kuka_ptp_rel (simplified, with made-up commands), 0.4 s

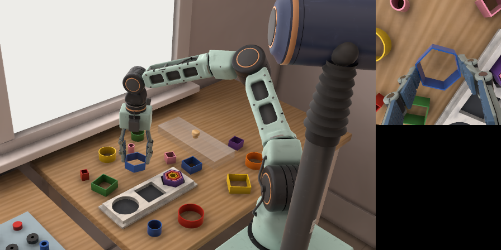R joints -142 -62 -117 84 -58 69 81, 602 -20 63, 0 -1 -100, -74 -67 0, 66. Torso joints 385. Base. Camera -376 784 970, 58 -62 -52, -70 -71 7

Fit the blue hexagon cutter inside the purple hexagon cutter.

PTP_REL {A1 11.54, A2 5.84, A3 4.77, A4 15.08, A5 0.29, A6 -3.23, A7 -5.81}
GRIP(64.1)
